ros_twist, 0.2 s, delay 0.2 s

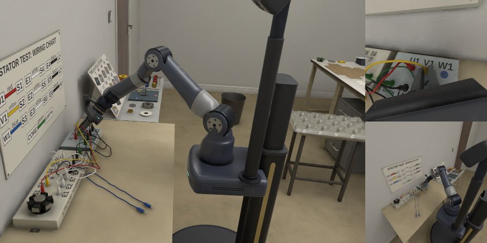R 691 -192 63, 63 32 -71, 45 -89 0, 14. Base. Camera 274 1225 794, -4 -91 -42, -100 2 7

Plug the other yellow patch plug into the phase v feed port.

twist: {linear: {x: -0.011, y: -0.007, z: 0.014}, angular: {x: 0.00, y: 0.00, z: 0.00}}
gripper: {position: 0.026}
cmd_vel: {linear: {x: 0.000, y: 0.000}, angular: {z: 0.00}}
